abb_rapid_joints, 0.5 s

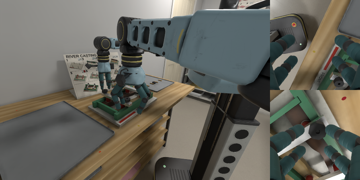R joints 90 6 -90 54 90 -90 112, 575 -30 128, 0 0 -100, 44 -90 0, 29, tips 19 -22 131, 19 23 131, -19 22 131, -19 -23 131. L joints 96 67 -88 124 -84 95 45, 394 238 171, 0 0 -100, 98 -22 0, 56, tips 19 36 131, 19 -36 131, -19 -36 131, -19 36 131. Torso joints 711. Base. Camera 351 587 376, 8 -92 -39, -99 -10 4
T_ROB_R: MoveAbsJ [90.0,6.0,-89.9,53.7,89.8,-89.9,111.8], vmax, fine, tool0;
T_ROB_R: g_MoveTo 28.8;
T_ROB_R: Set_thumb [18.8,-22.4,131.2];
T_ROB_R: Set_index [18.6,22.5,130.8];
T_ROB_R: Set_middle [-18.6,22.4,131.1];
T_ROB_R: Set_ring [-18.6,-23.1,130.9];
T_ROB_L: MoveAbsJ [95.8,66.8,-87.8,123.9,-84.0,94.9,44.6], vmax, fine, tool0;
T_ROB_L: g_MoveTo 55.5;
T_ROB_L: Set_thumb [18.5,35.5,130.7];
T_ROB_L: Set_index [18.6,-36.2,130.7];
T_ROB_L: Set_middle [-18.6,-36.0,130.8];
T_ROB_L: Set_ring [-18.6,35.6,130.8];
Set_torso [711.1];
Set_base [0.0,0.0,0.0];

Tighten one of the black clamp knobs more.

T_ROB_R: MoveAbsJ [91.3,8.1,-90.9,62.8,91.3,-89.7,61.4], vmax, fine, tool0;
T_ROB_R: g_MoveTo 29.1;
T_ROB_R: Set_thumb [18.8,-22.5,131.2];
T_ROB_R: Set_index [18.6,23.2,131.0];
T_ROB_R: Set_middle [-18.6,22.5,131.0];
T_ROB_R: Set_ring [-18.6,-23.0,131.1];
T_ROB_L: MoveAbsJ [96.2,66.8,-87.5,123.8,-83.5,95.4,44.7], vmax, fine, tool0;
T_ROB_L: g_MoveTo 56.2;
T_ROB_L: Set_index [18.6,-36.5,130.7];
T_ROB_L: Set_middle [-18.6,-36.3,130.9];
T_ROB_L: Set_ring [-18.6,35.9,130.8];
Set_torso [707.1];
Set_base [0.1,-0.1,0.0];
